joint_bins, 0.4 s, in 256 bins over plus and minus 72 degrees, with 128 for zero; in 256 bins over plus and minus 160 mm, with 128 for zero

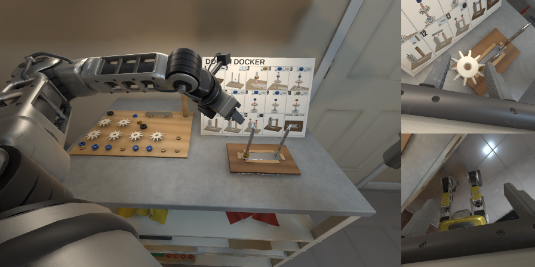R joints 108 35 -65 112 -61 115 -93, 319 -121 289, 0 0 -100, 0 -100 0, 110. L joints 93 67 -84 130 -116 64 49, 466 187 169, 66 -25 -71, -36 -93 0, 55. Torso joints 406. Base. Head 35 40. Camera 110 49 409, 63 44 -64, 57 -82 0

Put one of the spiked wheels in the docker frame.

128 128 128 128 128 128 128 255 128 105 130 122 121 138 143 113 128 128 128 128 128 128
